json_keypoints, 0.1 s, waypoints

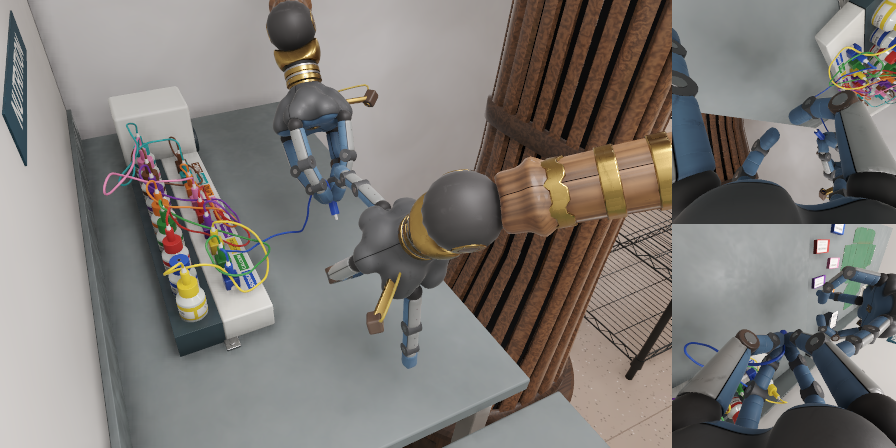R 515 28 1070, 12 66 -74, 80 38 47, 1, tips 0 -11 178, 10 0 179, 0 10 179, -10 1 179. L 528 173 1028, -6 -61 -79, 100 -10 0, 25, tips 0 23 162, 146 0 157, 1 -22 162, -146 0 157. Base. Camera 861 629 1562, -40 -67 -63, -86 51 1
{"right": {"points": [500.3, -50.9, 1158.4, 506.6, 24.5, 1064.6, 523.4, 32.4, 1074.5], "thumb": [0.0, -10.9, 178.2], "index": [9.8, 0.4, 179.1], "middle": [-0.3, 9.7, 178.8], "ring": [-10.1, 0.8, 178.8]}, "left": {"points": [535.3, 246.4, 1123.2, 550.6, 171.0, 1028.4, 505.4, 175.5, 1028.4], "thumb": [0.0, 22.8, 162.3], "index": [146.2, 0.0, 157.4], "middle": [0.6, -22.2, 162.4], "ring": [-146.4, 0.3, 156.8]}, "base": [0.0, 0.0, 0.000]}

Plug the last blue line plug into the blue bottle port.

{"right": {"points": [531.3, -52.2, 1168.7, 536.2, 14.1, 1068.2, 552.6, 22.9, 1076.9], "thumb": [0.0, 2.3, 170.0], "index": [-12.9, 0.4, 164.5], "middle": [-0.3, -11.4, 164.8], "ring": [11.7, -0.1, 165.1]}, "left": {"points": [523.8, 246.0, 1146.0, 548.5, 185.4, 1042.8, 502.5, 183.3, 1043.3], "thumb": [0.0, 22.4, 161.4], "index": [145.6, 0.0, 157.8], "middle": [0.7, -22.8, 162.2], "ring": [-147.0, 0.3, 156.3]}}
